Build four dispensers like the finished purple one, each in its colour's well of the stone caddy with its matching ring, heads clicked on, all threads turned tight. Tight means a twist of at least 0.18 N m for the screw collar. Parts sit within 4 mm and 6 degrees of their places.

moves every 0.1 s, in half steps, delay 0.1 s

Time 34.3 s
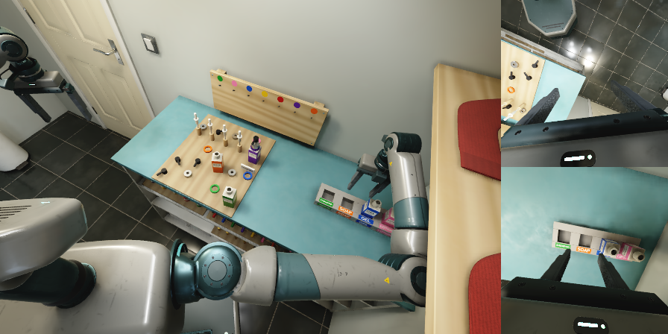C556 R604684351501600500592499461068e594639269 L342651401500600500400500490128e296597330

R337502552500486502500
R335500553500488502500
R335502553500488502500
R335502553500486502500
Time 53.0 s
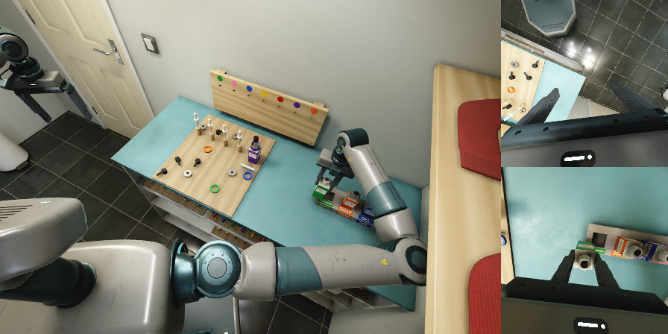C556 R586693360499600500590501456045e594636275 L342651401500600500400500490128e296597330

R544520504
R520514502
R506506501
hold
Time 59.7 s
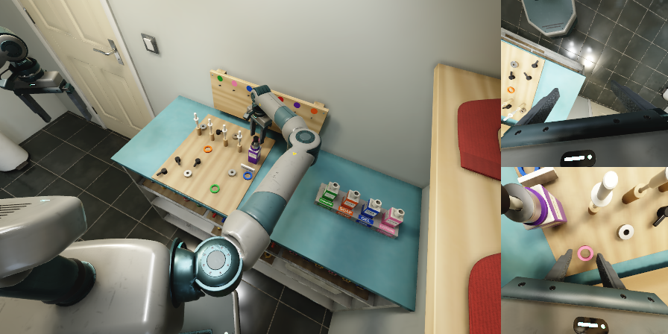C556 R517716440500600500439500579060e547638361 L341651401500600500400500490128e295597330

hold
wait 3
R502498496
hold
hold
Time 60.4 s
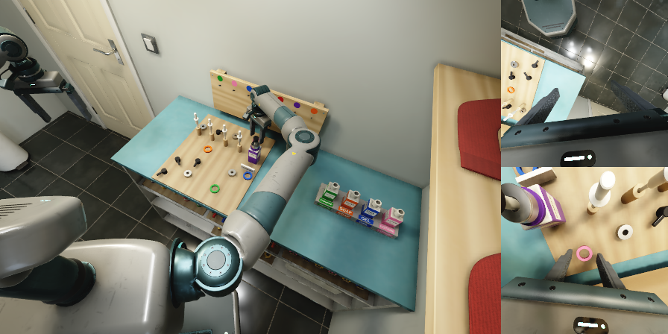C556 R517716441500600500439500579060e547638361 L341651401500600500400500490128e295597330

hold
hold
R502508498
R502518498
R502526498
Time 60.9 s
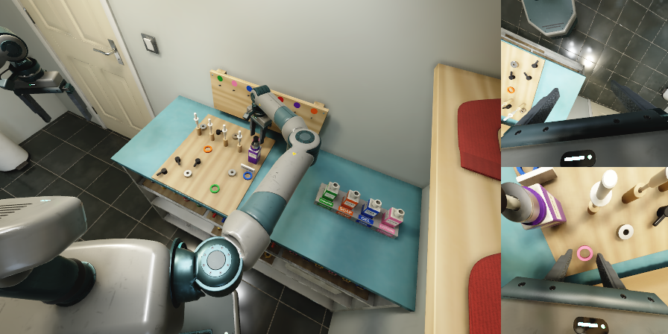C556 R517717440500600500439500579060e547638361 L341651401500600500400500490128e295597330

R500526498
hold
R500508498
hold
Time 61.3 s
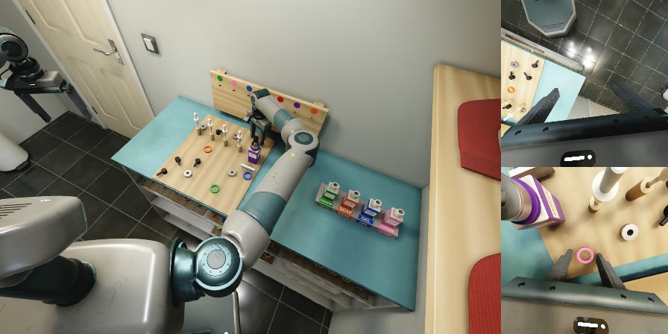C556 R517721441500600500439500579060e547640361 L341651401500600500400500490128e295597330

hold
hold
R500498498500500500460
R500498498500500500460
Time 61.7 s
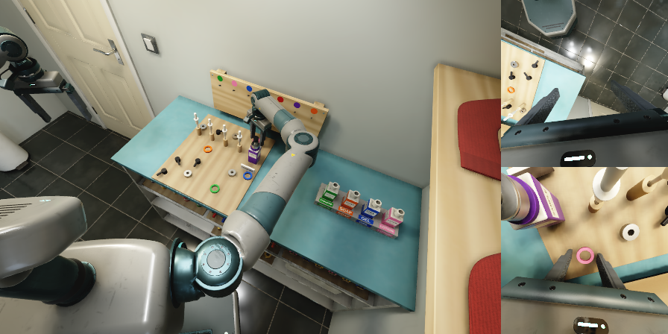C556 R518721441500600500439500579060e547640361 L341651401500600500400500490128e295597330

R498498498500500500460
R498498498500500500490
R500494496500500500490
R505470492500500500490
R513442485
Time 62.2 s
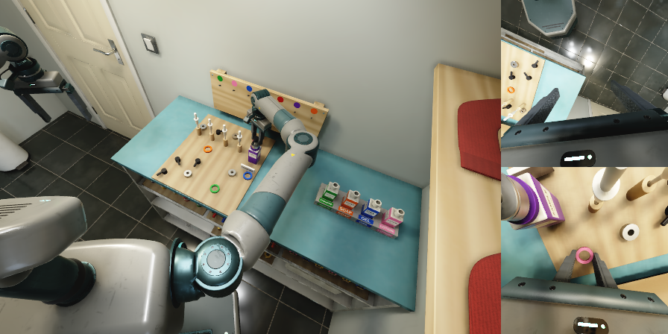C556 R518721440500600500439500579041e547640361 L341651401500600500400500490128e295597330

R539420463500504500500
R568414438500508500500
R598426412498524502500
R616442396497542506500
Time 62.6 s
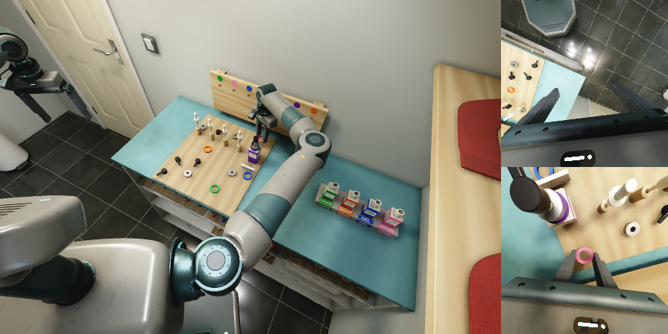C556 R527708433500600500443500582041e558634353 L341651401500600500400500490128e295597330

R625456387495564508500e604482391 Le505502507
R629462383495582510500e599484382
R629466383495592510500
R629466383497596512500
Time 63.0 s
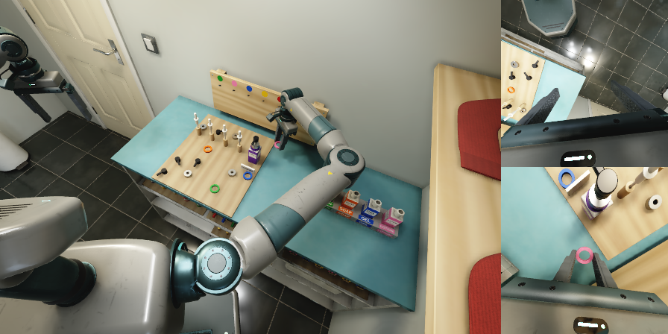C556 R547702415495600500480499598041e575631333 L342651401500600500400500490128e295597330

R629466383499596512500
R629464385501596512500
R629466385501596510500
R629466387503596510500
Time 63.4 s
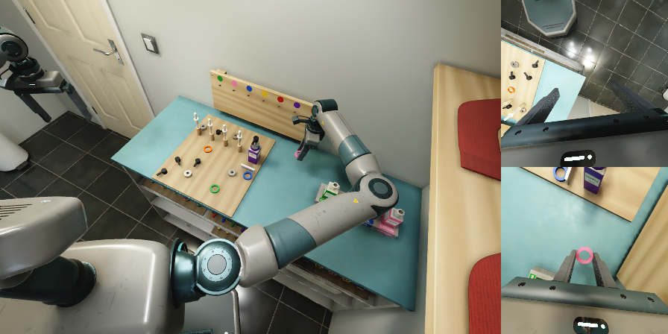C556 R566697399490599504526499596041e585632315 L342651401500600500400500490128e295597330

R631466387505598509500
R631464387507598509500
R633464387507598507500
R635464388507596507500e510518368
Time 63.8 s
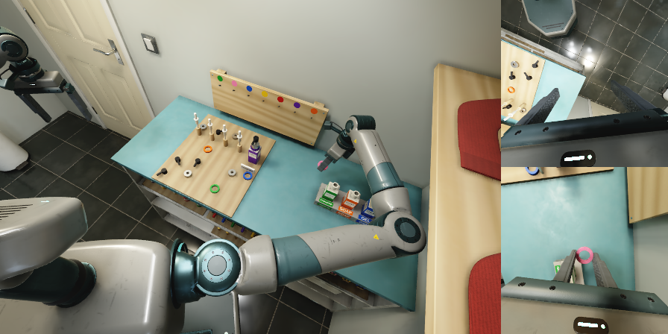C556 R587692381489599513573499569041e593634290 L342651401500600500400500490128e295597330

R635464388508596505500e505522380
R637464388510596503500e498528383
R637466388510598501500
R639466386510596501500
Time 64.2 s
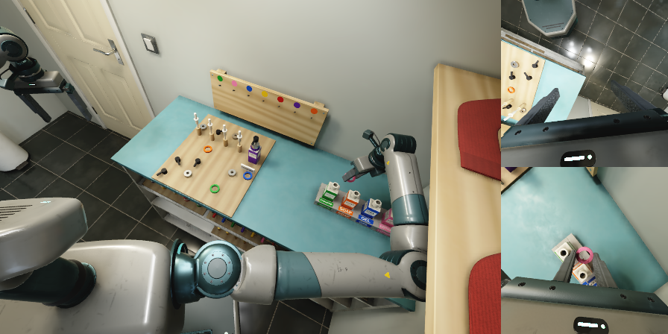C556 R610687364495597522598500521041e594637269 L342651401500600500400500490128e295597330

R639466384510588499500
R637468384508578499500
R633480385506558497500e489508441
R622498393504538496500e492510457
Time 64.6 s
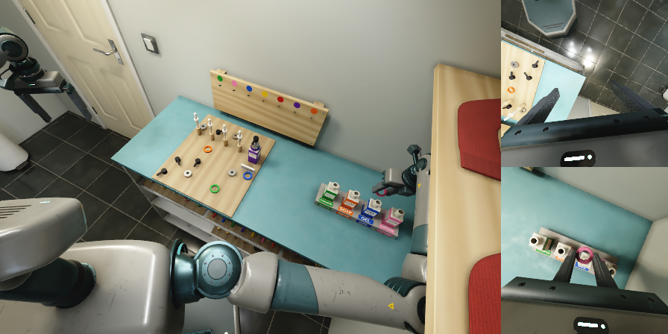C556 R632682345507596527596501473041e593640254 L342651401500600500400500490128e295597330

R598526412e493512467
R570548436500508498500e494514477
R542552462
R520542482
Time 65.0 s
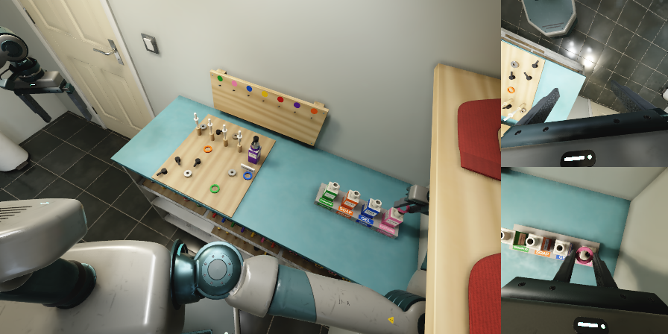C556 R648687332511596527592500462041e591642247 L342651401500600500400500490128e296597330

R507526491
hold
R498502496
hold
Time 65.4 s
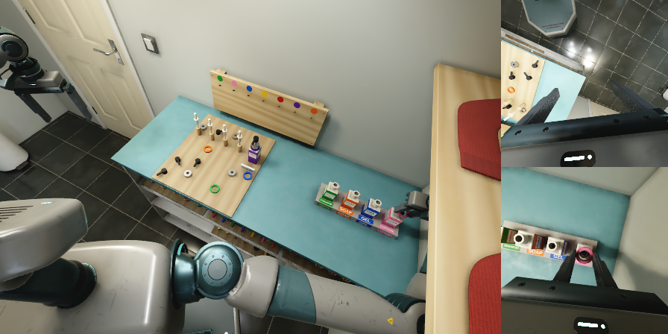C556 R649691331511596527592500462041e591643246 L342651401500600500400500490128e296597330

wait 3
R496496500
hold
R496496500
hold
hold
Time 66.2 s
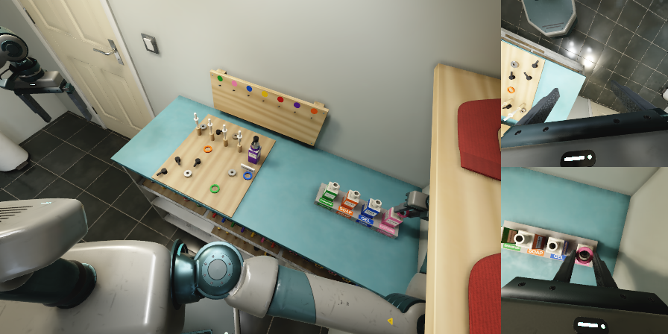C556 R649691331511596527592500462041e591643246 L342651401500600500400500490128e296597330

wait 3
R498500498
R498504498
R500508500
R500506502
R502504504498500502500
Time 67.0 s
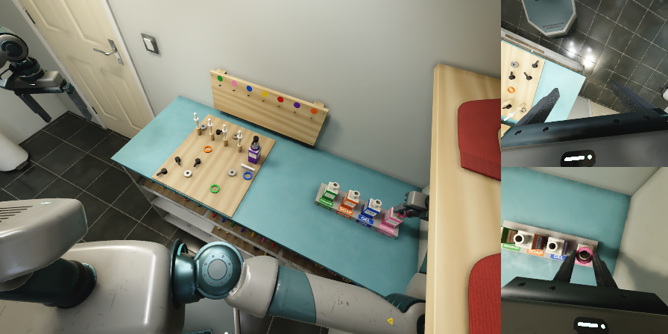C556 R649692331511596527592500462041e591643246 L342651401500600500400500490128e296597330

R500502504485500507500
R500504502471500511500
R498504502463500515500
R498506500456500516500
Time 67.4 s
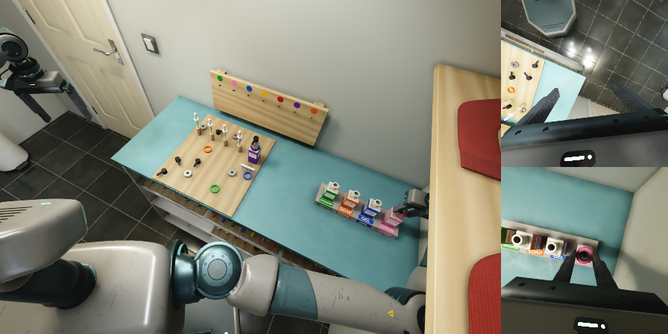C556 R650693332508597521593501462041e592641252 L342651400500600500400500490128e296597330

R498508498465500513500
R496508496
R497510494
R497510494
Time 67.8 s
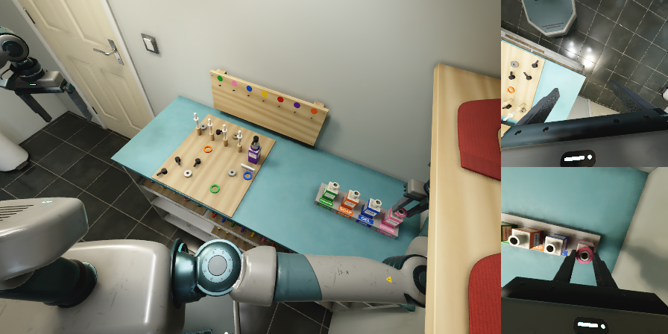C556 R650695332500600501593500462041e594636267 L342651401500600500400500490128e296597330

R498510496
R498510498
R498510498
R498510498
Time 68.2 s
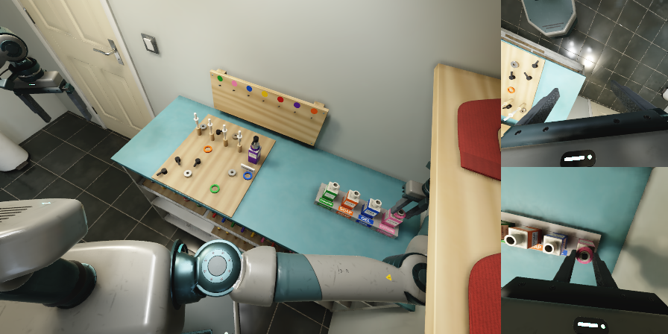C556 R650697332500600500592500462041e594636267 L342651401500600500400500490128e295597330

hold
hold
hold
R498498498500500500519
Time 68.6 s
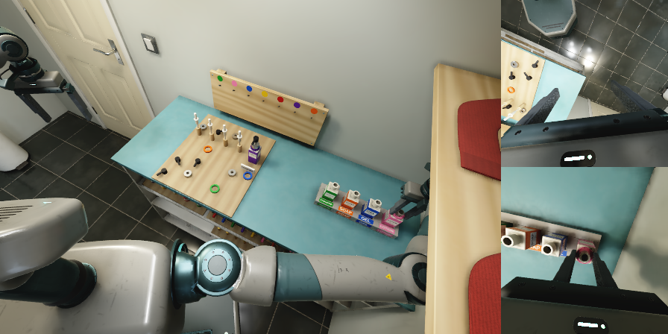C556 R650698332500600500593500462041e594636267 L342651401500600500400500490128e296597330

hold
hold
hold
R498496500
R496478500
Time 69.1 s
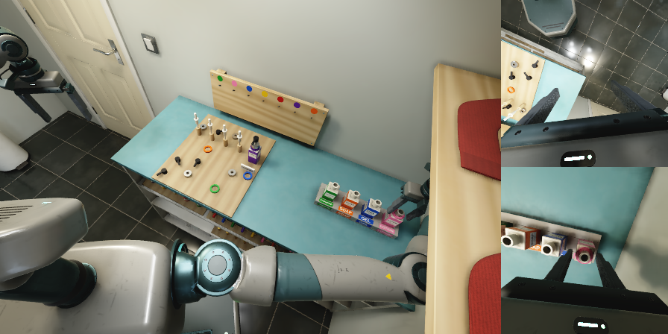C556 R650698332500600500593500462060e594636267 L342651401500600500400500490128e296597330

R492452501
R471430507e498502504
R444420517
R409432532500502500500
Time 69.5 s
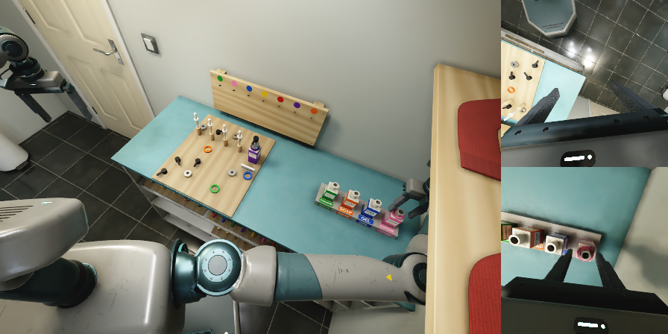C556 R648693332500600500592500462060e594636267 L342651401500600500400500490128e296597330

R378454543500504500500
R357478551
R346498554500506502500e498508498
R340510556500506502500
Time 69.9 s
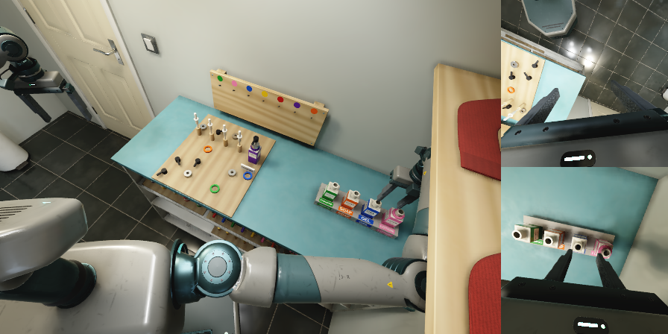C556 R632684339501600500592499461060e594636264 L342651401500600500400500490128e296597330

R340514558500506502500
R338516558500506502500
R338518558500506502500
R336518556500506504500
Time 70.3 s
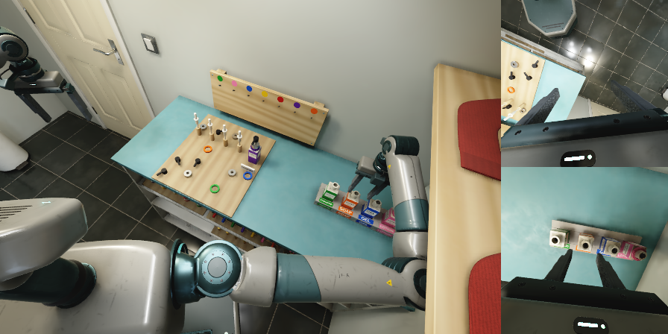C556 R604687350502600500590499457060e594636267 L342651401500600500400500490128e296597330

R338518558500506504500
R338518558500506504500
R338518558502506502500
R338518558502506502500
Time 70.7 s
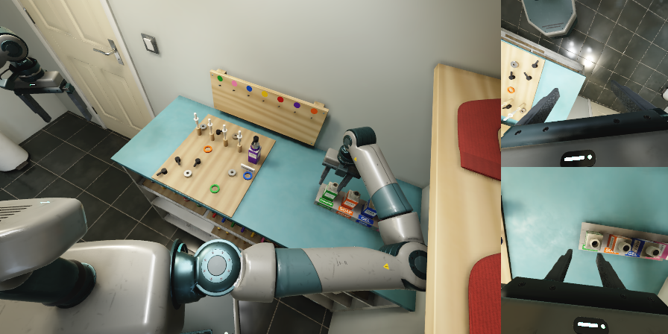C556 R579690359501600500589499454060e594634279 L342651401500600500400500490128e296597330

R338518556
R338516556500504502500
R340516556500506502500e472490628 Le502502502
R340516558500506502500e464488635
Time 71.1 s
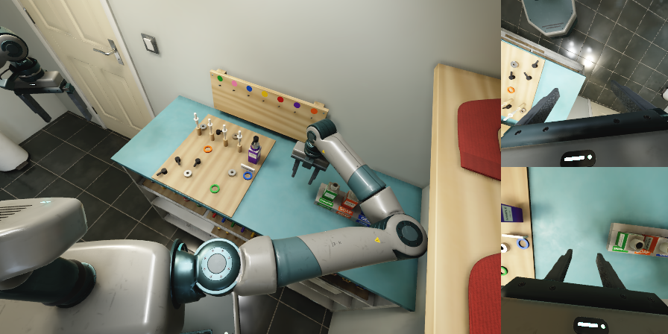C556 R553693369501600500588499452060e592633297 L342651401500600500400500490128e296597330

R342516558500506502500e455488639
R342522556500506502500e447490638
R345532554e437496639
R357550549502504500500
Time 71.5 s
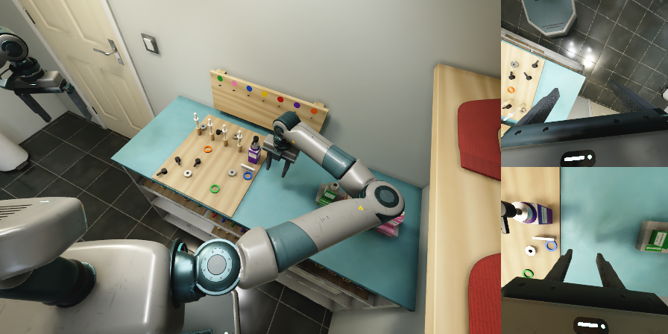C556 R531696378500600499586499449060e586632313 L342651401500600500400500490128e296597330

R373568545502504500500
R405580534
R436584520
R463572509
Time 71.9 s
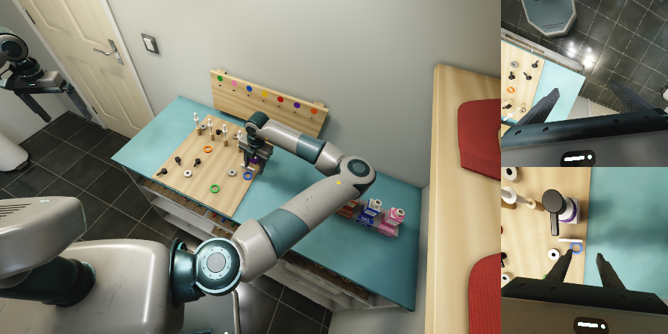C556 R510705386501600500585499447060e576634332 L341651401500600500400500490128e295597330

R482554502
R494532501
R498514500
hold
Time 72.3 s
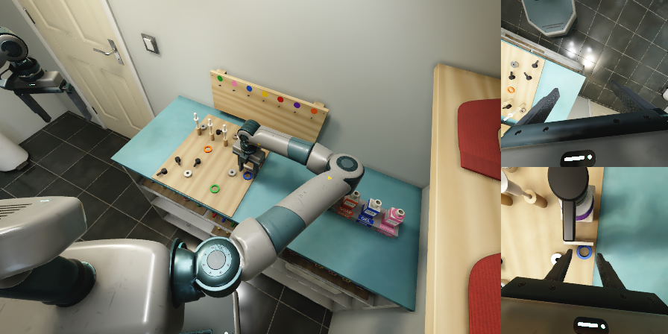C556 R505716387500600500585500447060e573638336 L342651401500600500400500490128e295597330

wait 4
R500498498
R500500498
hold
hold
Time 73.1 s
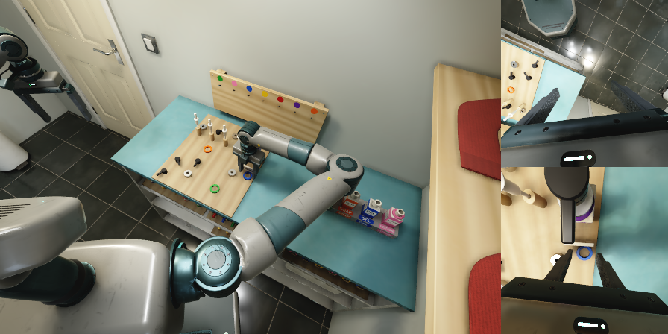C556 R505716387500600500585500447060e573638336 L341651401500600500400500490128e295597330

R500498498
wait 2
R500508498
R500520498
R498526498
R498526498
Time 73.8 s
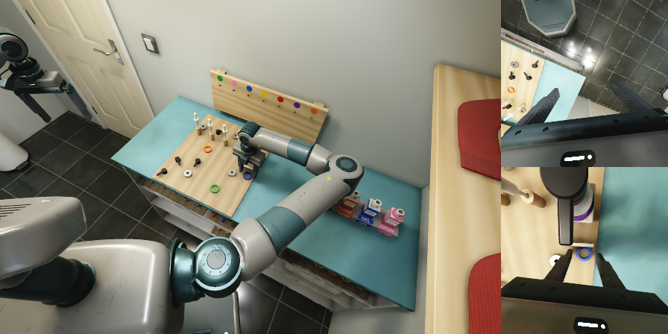C556 R506718387500600500585500447060e573639336 L341651401500600500400500490128e295597330

Re495504506
R500508498
hold
hold
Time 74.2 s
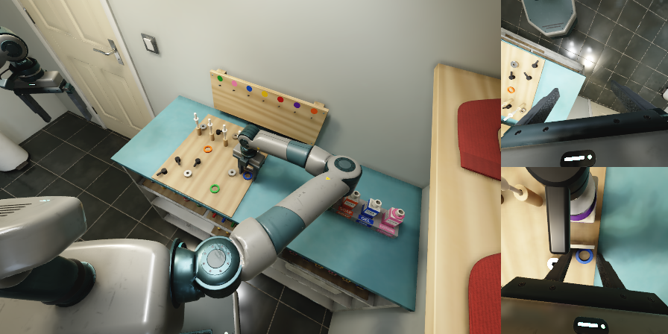C556 R506721387500600500585500447060e573640336 L341651401500600500400500490128e295597330

hold
R498498498500500500460
R498498498500500500460
R498498498500500500460
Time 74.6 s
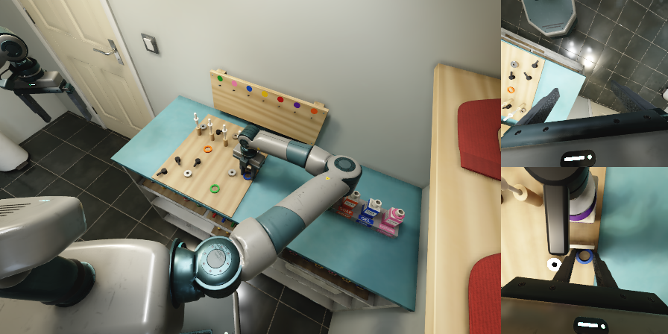C556 R506721387500600500585500447041e573640336 L341651401500600500400500490128e295597330

R500498498500500500490
R500494498500500500490
R502472496500500500490
R511444493
R535414485502500498500
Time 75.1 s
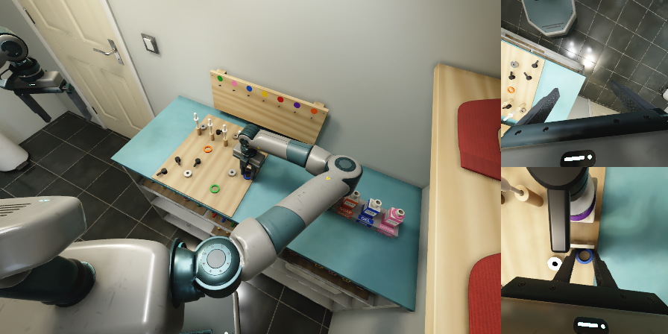C556 R506718387500600500585500447041e573639336 L341651401500600500400500490128e295597330

R567398474
R600404459504500496500
R627420449507500495500
R644438443509500495500
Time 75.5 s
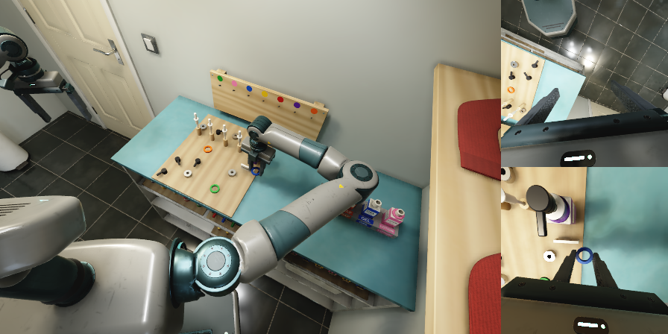C556 R517705383501600502585500447041e579635328 L341651401500600500400500490128e295597330

R654452442509500493500
R656460440509500493500
R658464440509502493500
R656464438509502493500
